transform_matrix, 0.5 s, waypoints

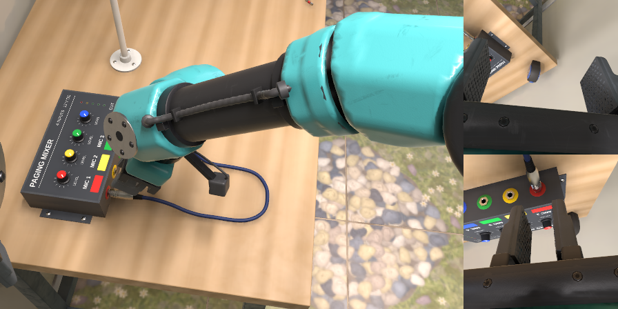R 711 -2 891, 25 44 -87, -78 62 9, 24. L 561 208 1105, 0 0 -100, 0 100 0, 94. Camera 341 78 1515, 44 -30 -84, -52 -85 3
right matrix: -0.572 -0.781 0.249 0.711 -0.654 0.618 0.435 -0.002 -0.494 0.086 -0.865 0.891; gripper: 0.024
left matrix: -1.000 0.000 0.002 0.561 0.000 1.000 -0.001 0.208 -0.002 -0.001 -1.000 1.105; gripper: 0.094

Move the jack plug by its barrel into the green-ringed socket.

right matrix: -0.578 -0.776 0.253 0.720 -0.649 0.625 0.433 0.009 -0.494 0.086 -0.865 0.829
